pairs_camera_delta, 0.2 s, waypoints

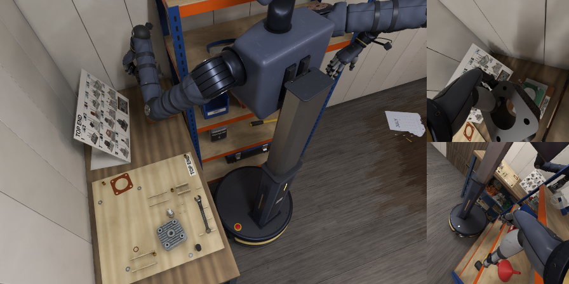R 599 -323 1260, 4 56 83, -88 41 -24, 96, tips 15 -12 123, 21 106 124, 4 106 125, -13 107 122, -28 104 102. L -345 -336 1265, 19 58 79, 95 9 -30, 15, tips 16 -33 124, 21 -63 125, 7 -63 125, -13 -60 122, -28 -61 110. Base. Camera 1135, -4 -55 -83

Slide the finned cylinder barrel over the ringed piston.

R: position x=+1 y=+1 z=+0 rotation rx=+0.0 ry=-0.1 rz=+0.0 thumb thumb_x=+0 thumb_y=+0 thumb_z=+0 index index_x=+0 index_y=+0 index_z=+0 middle middle_x=+0 middle_y=+0 middle_z=+0 ring ring_x=+0 ring_y=+0 ring_z=+0 | L: position x=-3 y=-8 z=+6 rotation rx=-0.5 ry=-4.5 rz=-7.8 grip=-15 thumb thumb_x=+3 thumb_y=-53 thumb_z=-38 index index_x=-1 index_y=+33 index_z=-17 middle middle_x=-2 middle_y=+19 middle_z=-9 ring ring_x=+2 ring_y=+7 ring_z=-2 little little_x=+0 little_y=+0 little_z=+0 | base forward=+0 left=+0 turn_left=+0.0
